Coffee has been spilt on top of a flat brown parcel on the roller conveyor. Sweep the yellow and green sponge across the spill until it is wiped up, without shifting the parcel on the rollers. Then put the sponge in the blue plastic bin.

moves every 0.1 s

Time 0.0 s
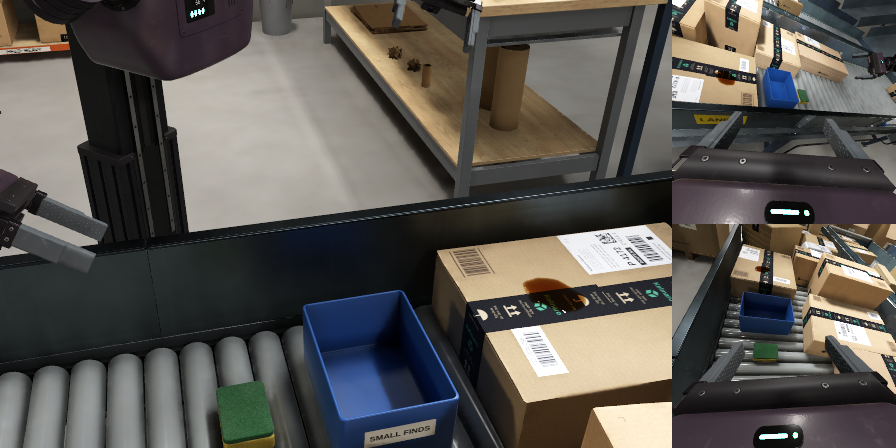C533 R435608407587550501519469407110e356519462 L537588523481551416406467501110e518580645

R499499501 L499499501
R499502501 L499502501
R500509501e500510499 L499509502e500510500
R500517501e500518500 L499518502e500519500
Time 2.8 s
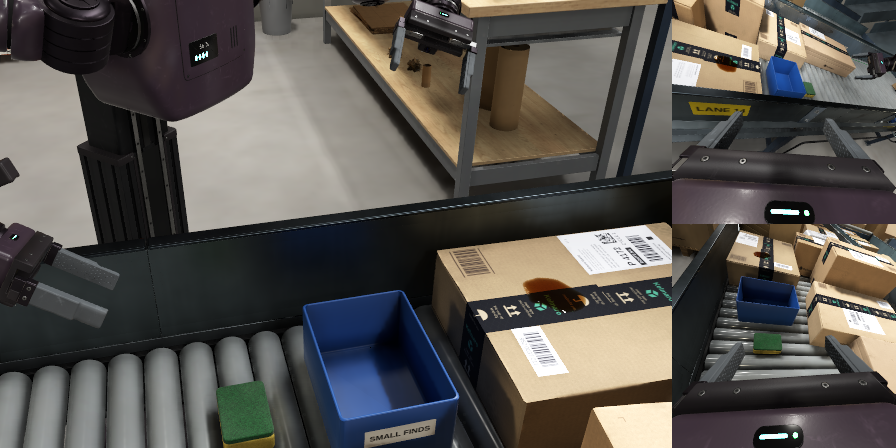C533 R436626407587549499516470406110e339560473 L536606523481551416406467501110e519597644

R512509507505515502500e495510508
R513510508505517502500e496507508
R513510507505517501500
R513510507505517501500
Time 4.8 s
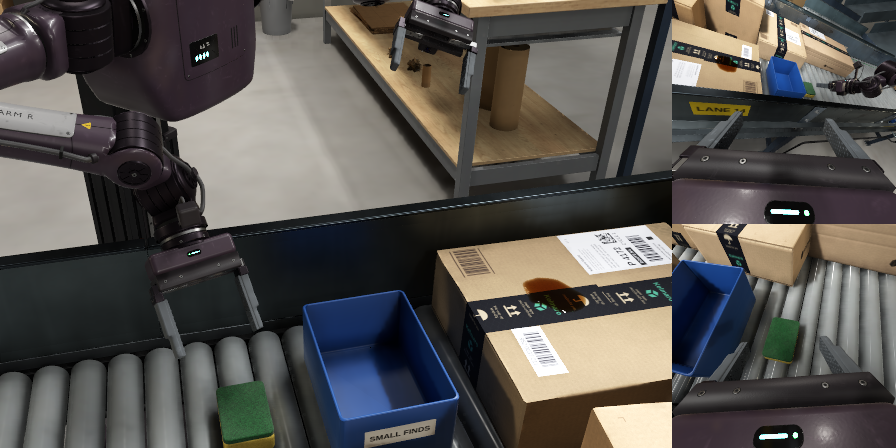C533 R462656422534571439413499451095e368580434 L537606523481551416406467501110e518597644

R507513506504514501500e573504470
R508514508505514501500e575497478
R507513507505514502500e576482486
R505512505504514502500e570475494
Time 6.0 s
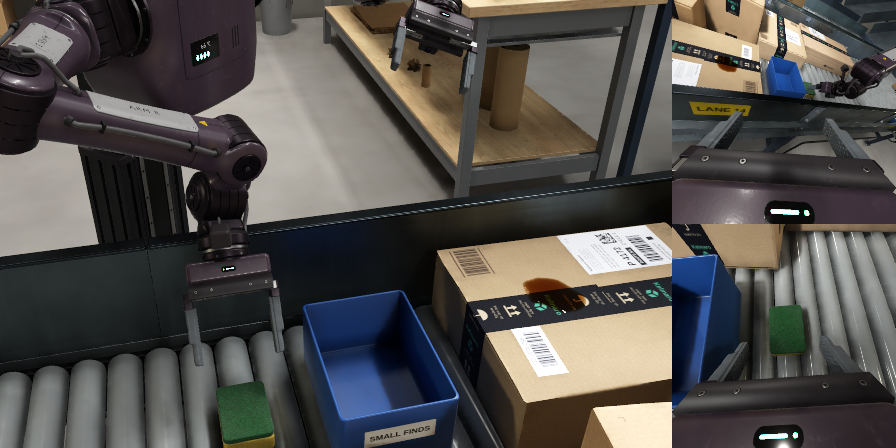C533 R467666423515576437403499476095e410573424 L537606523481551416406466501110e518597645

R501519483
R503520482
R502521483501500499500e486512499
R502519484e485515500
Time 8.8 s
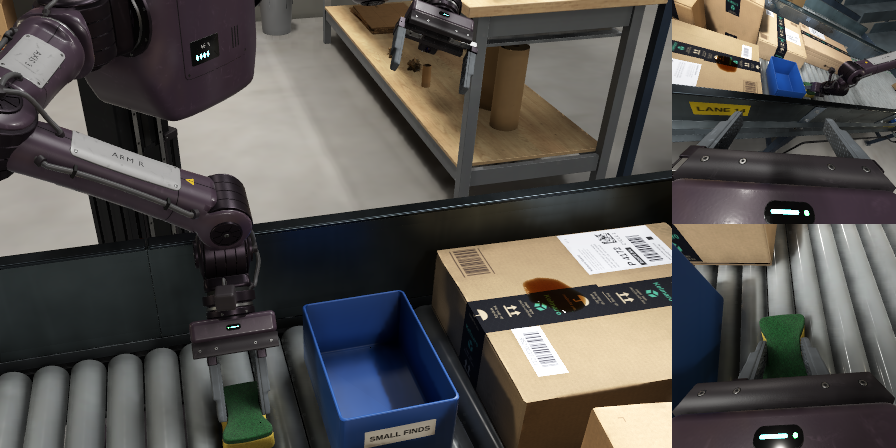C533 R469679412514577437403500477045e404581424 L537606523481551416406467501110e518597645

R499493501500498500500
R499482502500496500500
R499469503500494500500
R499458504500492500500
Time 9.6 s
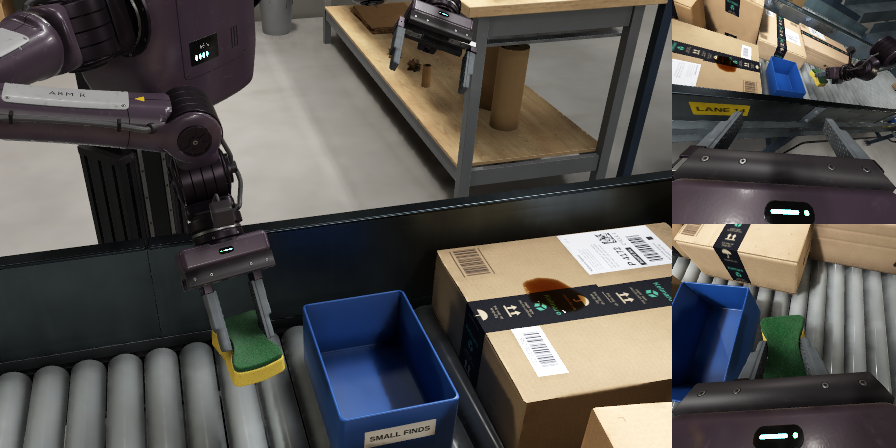C533 R473648416529577443411500455044e387575427 L536606523481551416406467501110e518597645

R533467518499489500500e527485495
R541479521500489500500e537482495
R546489523500489500500
R548495524500489500500
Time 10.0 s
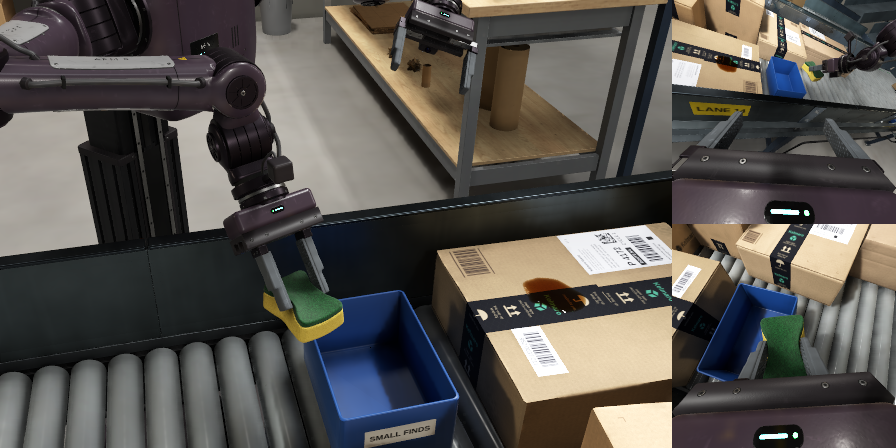C533 R492640425538577448420499440044e401569425 L537606523481551416406466501110e518597645

R547499524500489500500
R547499524500489499500
R547499524500489499500e539495506
R547499523500489500500e537495508
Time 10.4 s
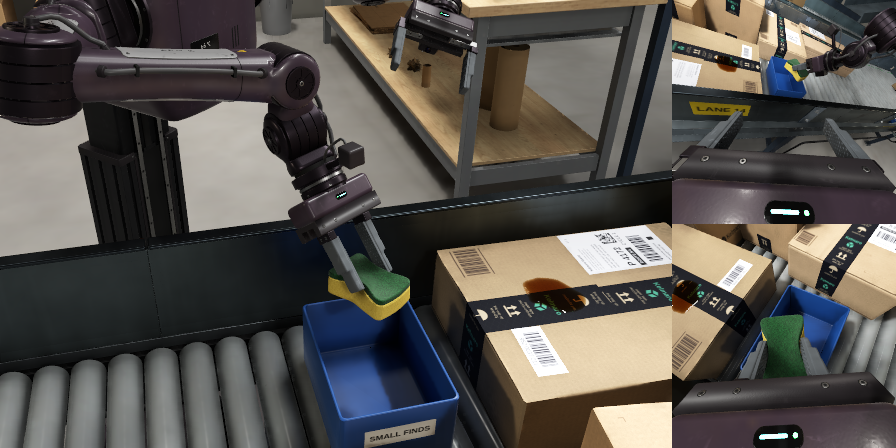C533 R513640435546577455431499428044e420566426 L537606523481551416406466501110e518597645

R548499523500489500500e537498510
R547499524500489499500e535501511
R547499524501488499500e533502512
R547499523501488500500e532501514
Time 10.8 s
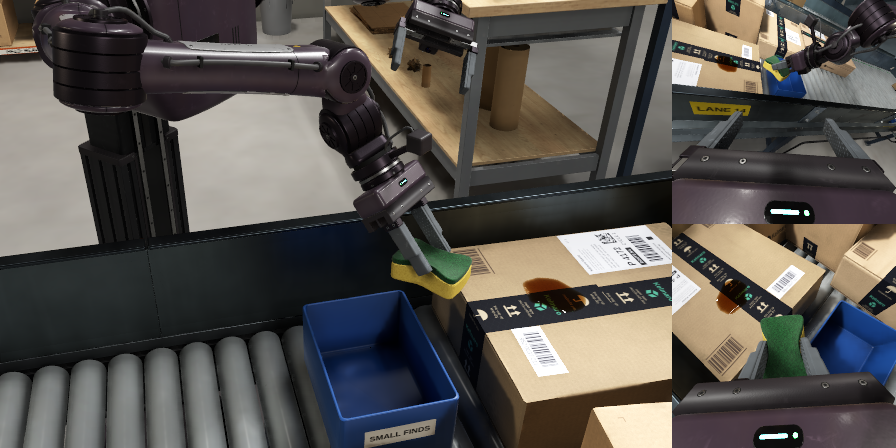C533 R535640445553577464444500417044e435566431 L537606523481551416406466501110e518597645

R546499523500489500500e533500517
R546499523500489499500
R546502523500489499500
R544506522500489499500
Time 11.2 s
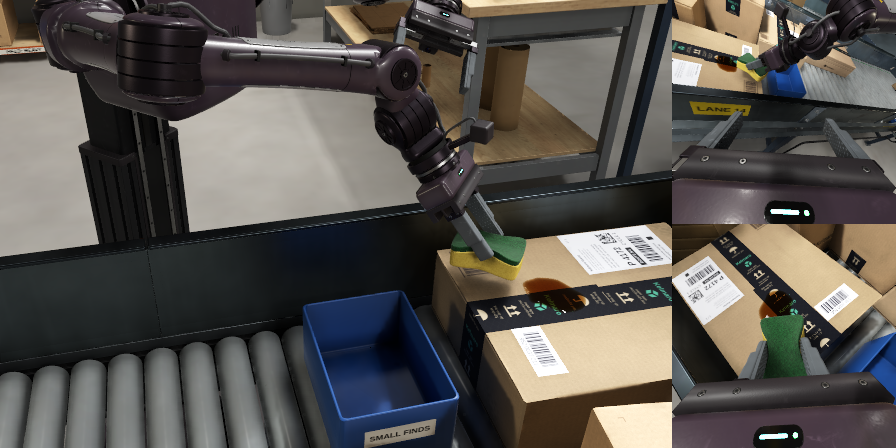C533 R556641455558577473459499409044e450566439 L537606523481551416406466501110e518597645

R537514518500491499500
R525522512
R514524506
R506520502
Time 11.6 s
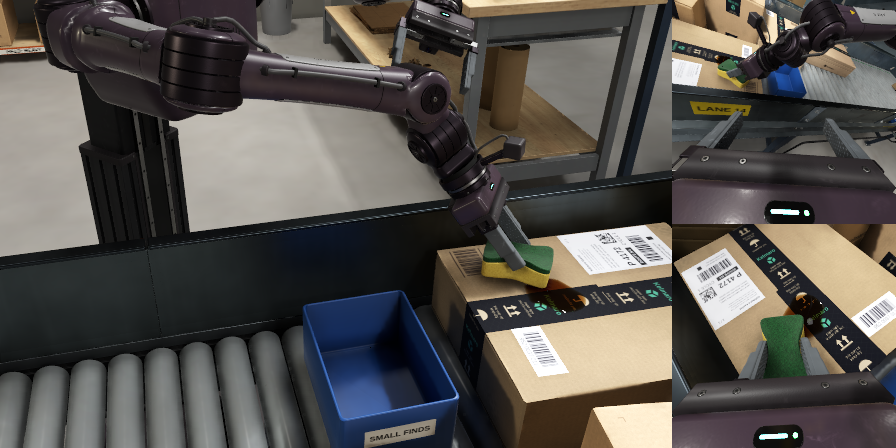C533 R567650460560577477464500407044e459572446 L537606523481551416406466501110e518597645

R502513501
hold
hold
R499505499
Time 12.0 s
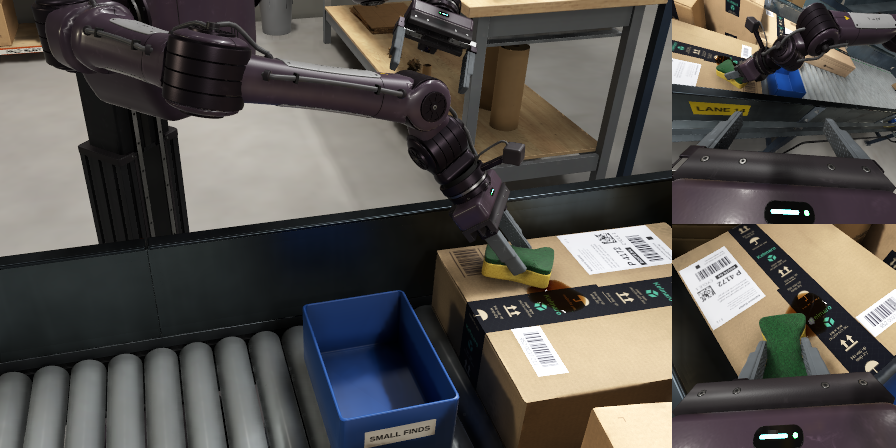C533 R567652461561576476464500407045e460574447 L537606523481550416406467501110e518597645

hold
hold
R501500488
R505497477
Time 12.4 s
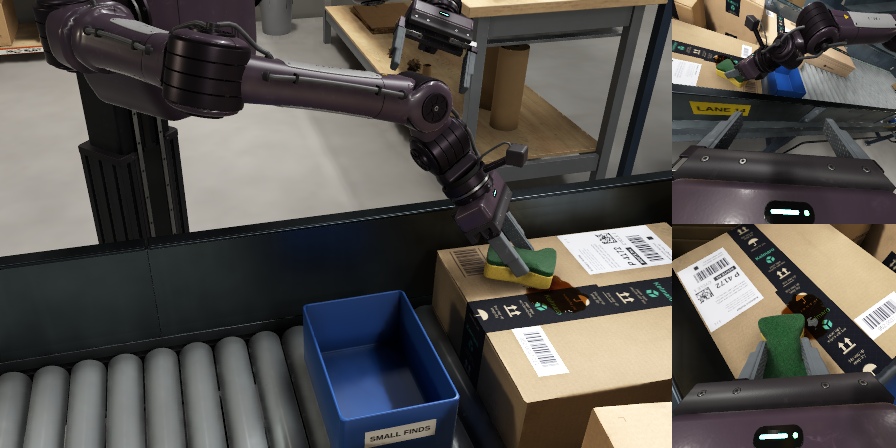C533 R568651458561576477464500407045e460574446 L537606523481550416406466501110e518597645

R508498468
R508499464
R507500463
R506500463
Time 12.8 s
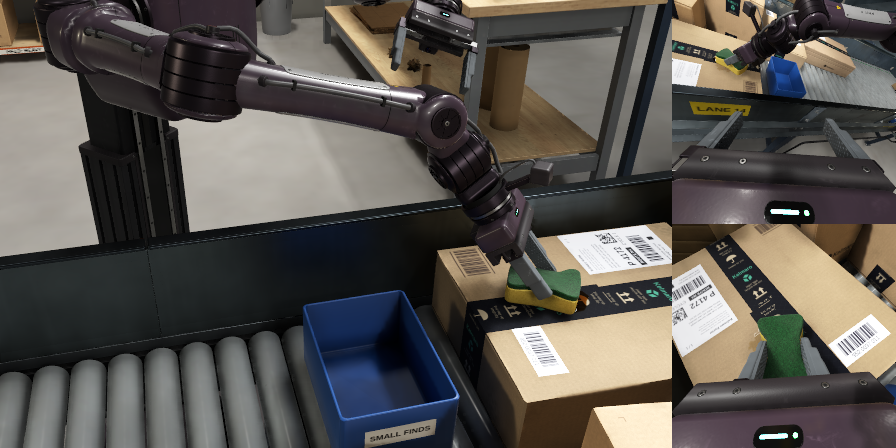C533 R573651444560576477464500407044e460575446 L537606523481550416406466501110e518597645

R506501464
R506501464
R506501467
R505500471
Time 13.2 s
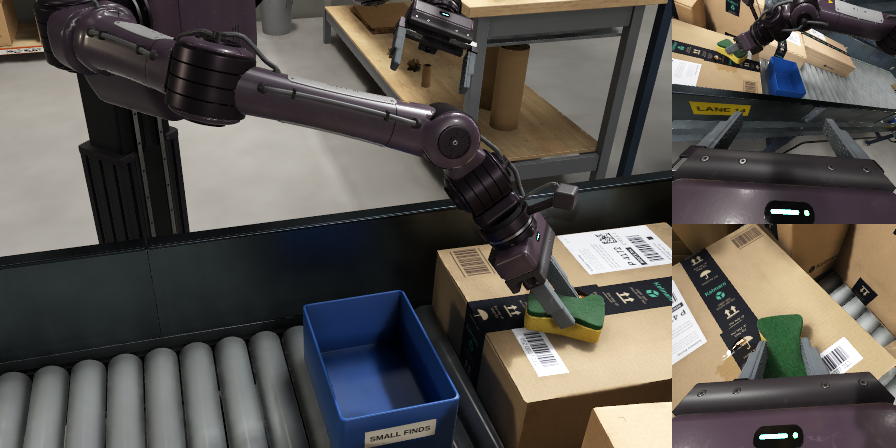C533 R576651430560576477464500407044e461576447 L537606523481551416406466501110e518597645

R503494480
R504488489
R511488497500500500500
R517492503
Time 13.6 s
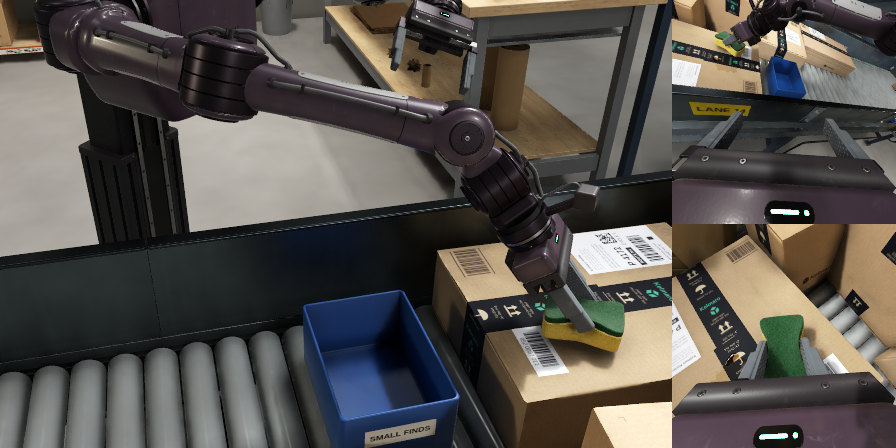C533 R581647425560577477464500407044e464576451 L537606523481551416406467501110e518597645

R519500506
R517505508
R510508510
R501509512
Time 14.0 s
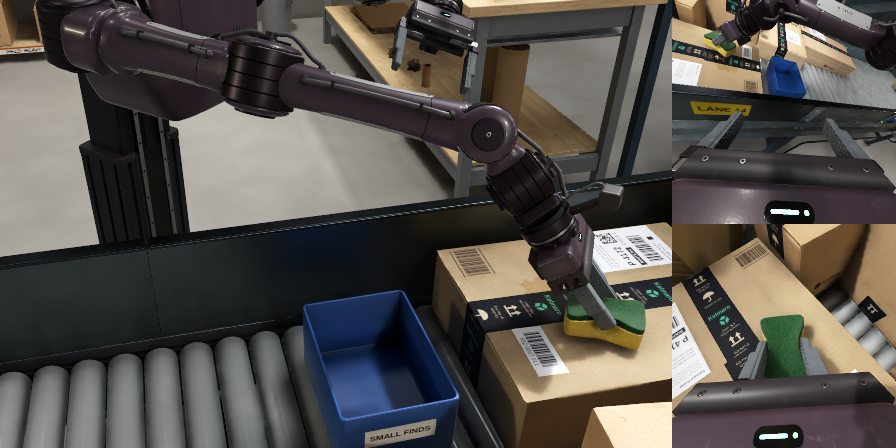C533 R588650429560577477464500407044e474582465 L537606523481550416406466501110e518597645

R493506516
R490503524
R489502531
R489501535
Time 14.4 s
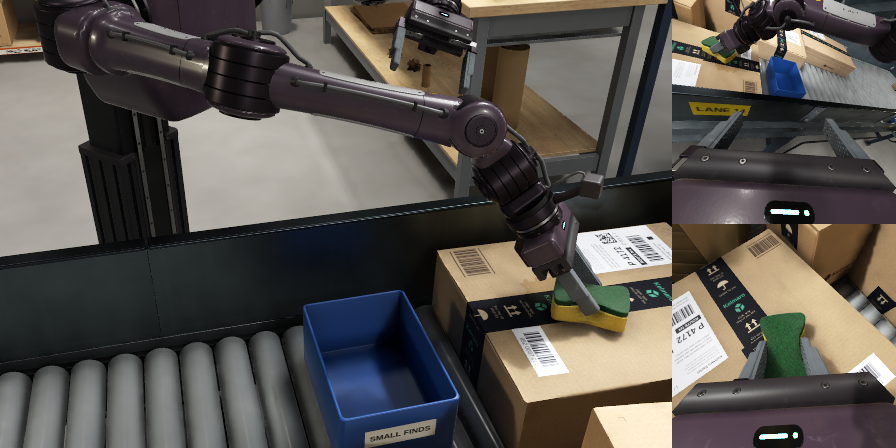C533 R585651439560576476464500407044e470580459 L537606523481551416406466501110e518597645

R489501536
R489501536
R489501535
R489501534e502496503
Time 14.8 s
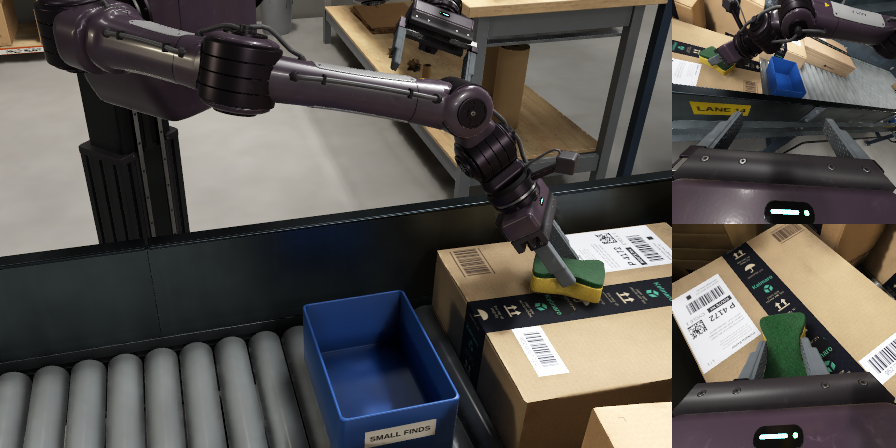C533 R582651454560576476464500407044e468577456 L537606523481550416406466501110e518597645

R490501532
R491500529
R493493520
R495486510
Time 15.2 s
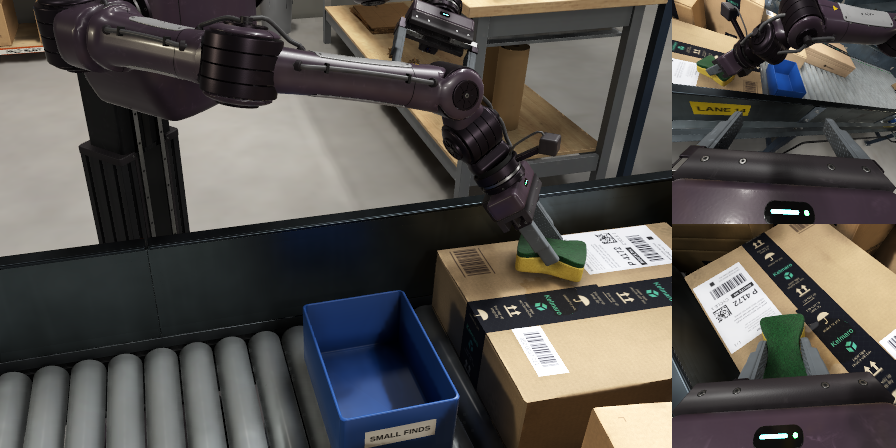C533 R579649464560576477464500407044e469575457 L537606523481550416406466501110e518597645

R498482503
R498484500
R498489500
hold
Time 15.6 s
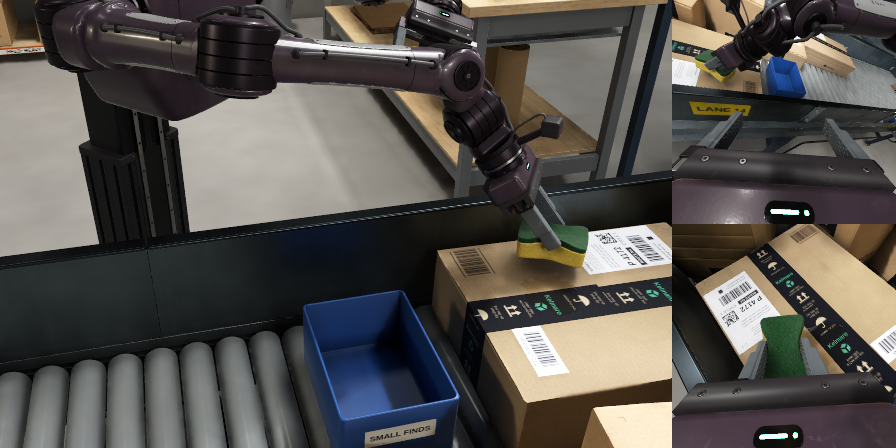C533 R579644465560577477464500407044e468572456 L537606523481551416406466501110e518597645

hold
hold
hold
hold
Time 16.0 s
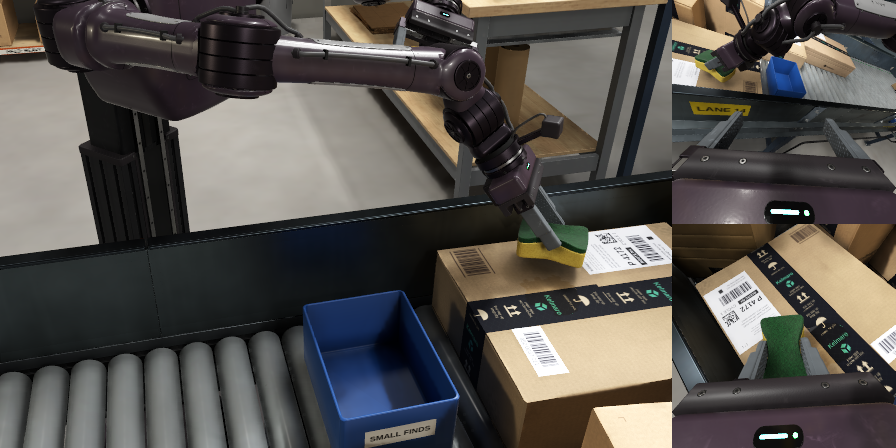C533 R579644465560577477464500407044e468572456 L537606523481550416406466501110e518597645

R497499499
hold
hold
hold
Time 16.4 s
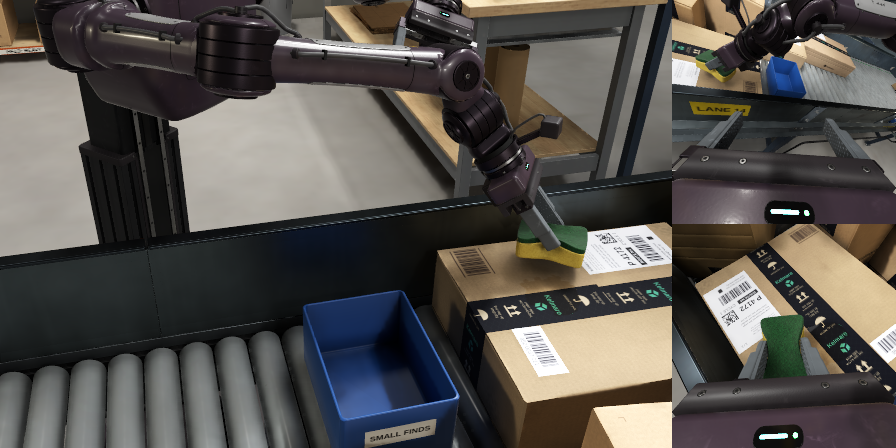C533 R579644464560577477464500407044e468572456 L537606523481551416406466501110e518597645

R488496492500505500500
R477492484500510500500
R469489476500513500500
R464488473500515500500
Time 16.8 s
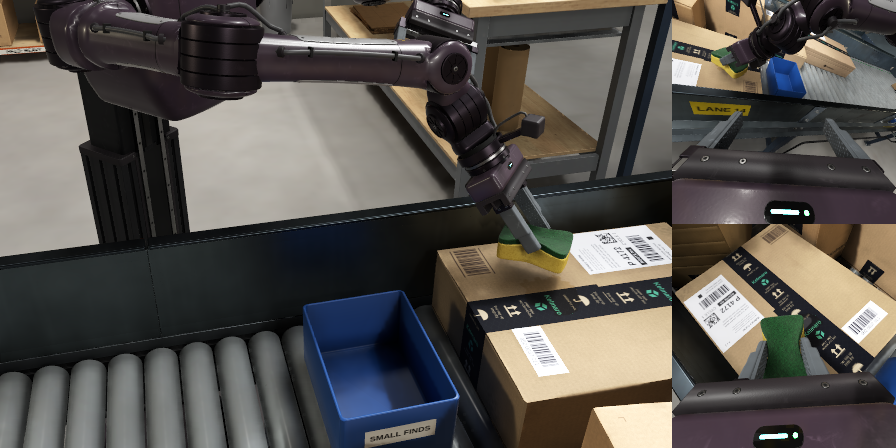C533 R569640457556577468450500413044e464570451 L537606523481550416406466501110e518597645

R460490471500517500500
R459493471500518500500e485494486
R459496470500518500500e485495487
R459497470500518500500
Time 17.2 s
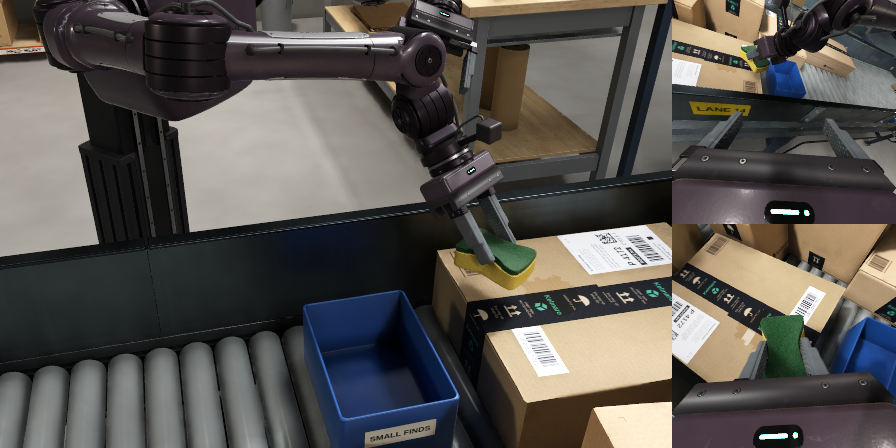C533 R551638444546576455430500429044e456567443 L537606523481550416406466501110e518597645

R459499471500517501500
R458499471500517501500e489489493
R458500470500518500500e489477497
R458499471500518500500e489474499
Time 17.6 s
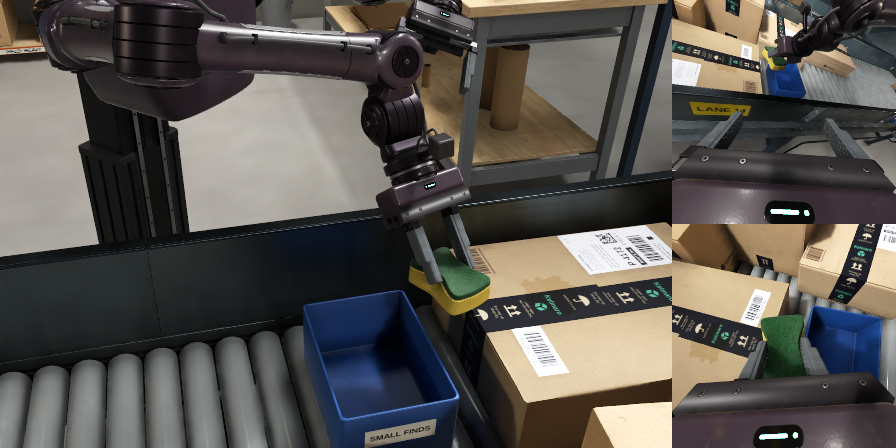C533 R534638432533577445414501450044e449562439 L537606523481550416406466501110e518597645

R457499472500518501500e490475501
R458501472500517501500e492478502
R460508472500516501500e492491498
R464518475500514500500e493505494
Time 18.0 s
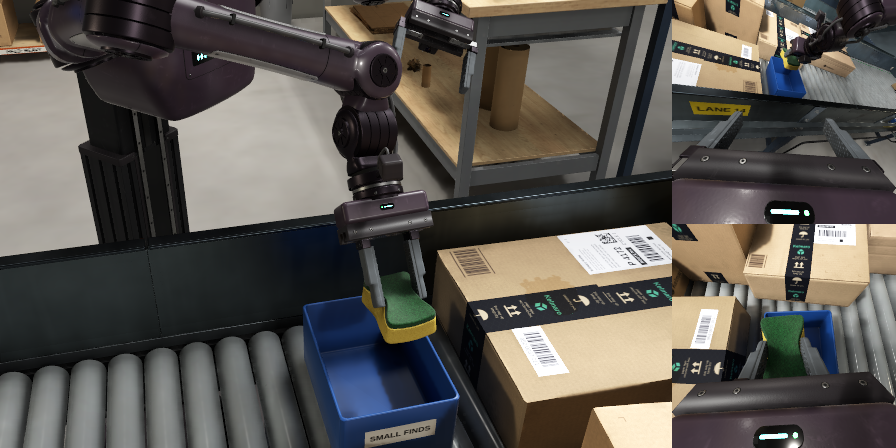C533 R516640420517577438404500473044e444554438 L537606523481550416406466501110e518597645

R476534482500509500500e500517494
R489546490e506527495
R496551495e512532498
R498550497
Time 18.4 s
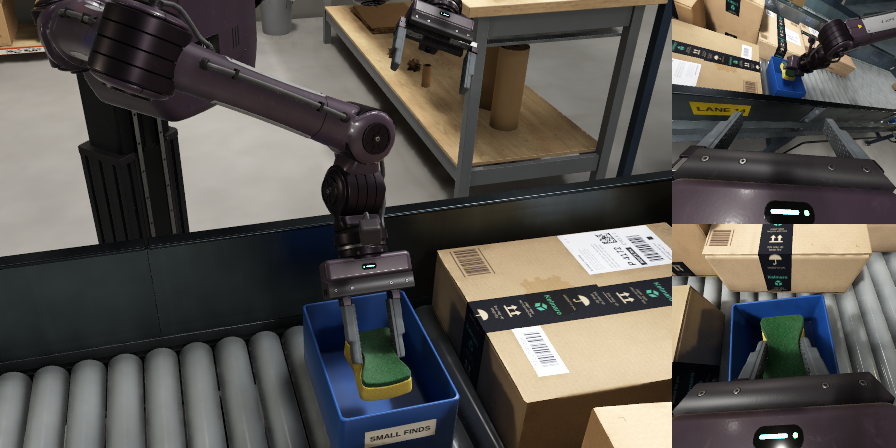C533 R512660416514577437402500478044e445563436 L537606523481551416406466501110e518597645

R499544499
R499538499e506532499
R499529499
R498520499
